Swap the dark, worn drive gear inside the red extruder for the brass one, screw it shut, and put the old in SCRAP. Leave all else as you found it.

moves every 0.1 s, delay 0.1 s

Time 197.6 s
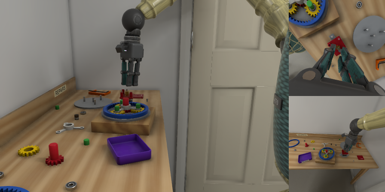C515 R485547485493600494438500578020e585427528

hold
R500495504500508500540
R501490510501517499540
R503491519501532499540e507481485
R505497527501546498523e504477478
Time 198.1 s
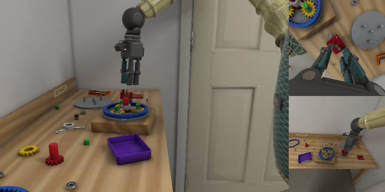C515 R486545487493600495447500585043e586425526

R506500532500552498500e500476473
R505500532500553498500e497477470
R505500532500554498500e494479470
R506500532500553498500e491482471
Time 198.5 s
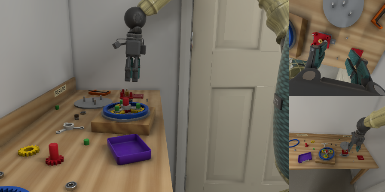C515 R488544500494600500518501598066e587415516

R506500533499553498500e489485473
R506500532499553498500e488488475
R505501531499553499500e486492477
R505506530499551499500e484495480
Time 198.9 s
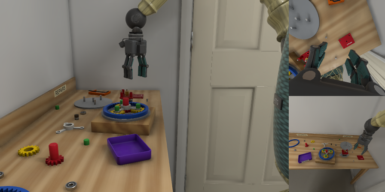C515 R491545516499600501588500547066e581408502

R504518524499539499500
R503531515499525499500
R501534507500512500500
R500530502
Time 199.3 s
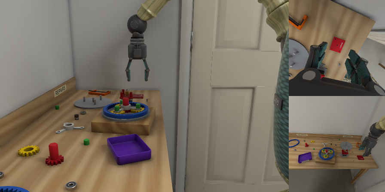C515 R492552525500600499600500499066e574410500

R501521499
R501513499
R500506499
R500501499500500500500
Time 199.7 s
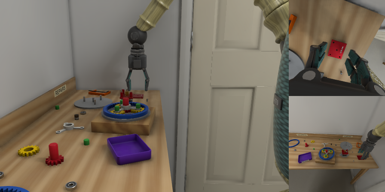C515 R492562525500600500600500496066e568414501

hold
R500499500
R500501500
R500506500e498503504
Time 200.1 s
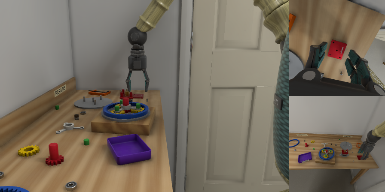C515 R492562525500600500600500496066e568414501

R500510500e495506505
R499512500e493507504
R499513500e493506503
R500510500e494505502
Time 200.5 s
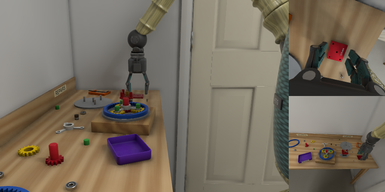C515 R492566525500600500600500497066e566416502

R501506500e497503501
Re498501500
R500501499
hold
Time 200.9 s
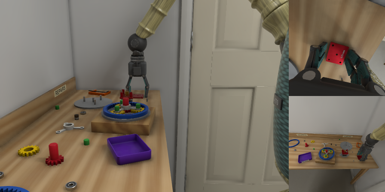C515 R492569525500600500600500496066e564418503

hold
R500499500500500500460
R500499500500500500460
R500499499500500500460
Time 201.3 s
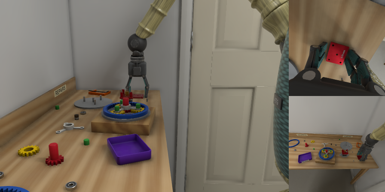C515 R492570525500600500600500497064e564418503

R500501499500500500460
R500501500500500500490
R500501500500500500490
R500501500500500500490
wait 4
R500491500
